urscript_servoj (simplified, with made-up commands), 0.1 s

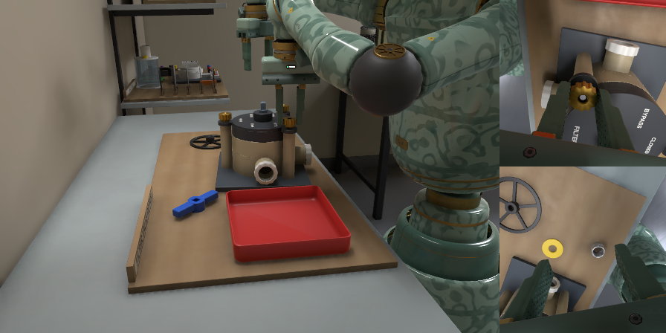R joints 116 56 -94 113 -118 117 73, 462 -262 219, 0 0 -100, -82 -57 0, 65. L joints 85 24 -68 110 134 -139 -144, 446 75 156, -1 -2 -100, 99 -15 -1, 27. Torso joints 252. Base. Camera 621 858 372, -11 -92 -37, -99 12 -2
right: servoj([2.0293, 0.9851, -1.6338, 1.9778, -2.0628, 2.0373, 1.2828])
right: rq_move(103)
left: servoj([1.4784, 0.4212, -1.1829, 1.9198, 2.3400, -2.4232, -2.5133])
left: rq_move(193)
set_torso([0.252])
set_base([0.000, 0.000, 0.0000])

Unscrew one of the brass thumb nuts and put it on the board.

left: servoj([1.4812, 0.4228, -1.1853, 1.9217, 2.3390, -2.4183, -2.4648])
left: rq_move(255)
